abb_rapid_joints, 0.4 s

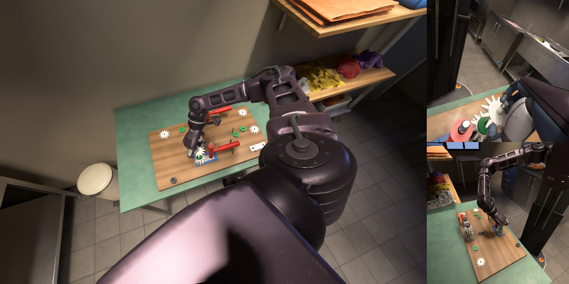R joints 60 54 -94 95 112 -62 -74, 349 -167 122, -23 -6 -97, -25 97 0, 23, tips 13 14 91, 13 64 91, 5 36 58, -8 35 52, -18 34 47. Torso joints 809. Base. Head -39 62. Camera 101 -44 711, 37 -30 -88, -64 -77 0
MoveAbsJ [59.9,53.7,-93.7,94.6,112.3,-61.6,-74.3], vmax, fine, tool0;
g_MoveTo 23.4;
Set_thumb [12.6,14.2,90.8];
Set_index [13.4,64.1,91.1];
Set_middle [5.1,36.4,58.2];
Set_ring [-8.3,34.6,51.6];
Set_little [-17.6,33.7,46.5];
Set_torso [808.9];
Set_base [0.0,0.0,0.0];
Set_head [-39.4,61.6];

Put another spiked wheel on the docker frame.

MoveAbsJ [57.0,47.2,-95.7,82.7,115.5,-63.7,-79.2], vmax, fine, tool0;
g_MoveTo 21.6;
Set_thumb [13.4,15.3,90.7];
Set_index [13.2,62.5,90.8];
Set_middle [5.1,36.4,59.2];
Set_ring [-8.3,34.6,52.5];
Set_little [-17.2,33.2,47.0];
Set_base [0.0,0.1,0.0];
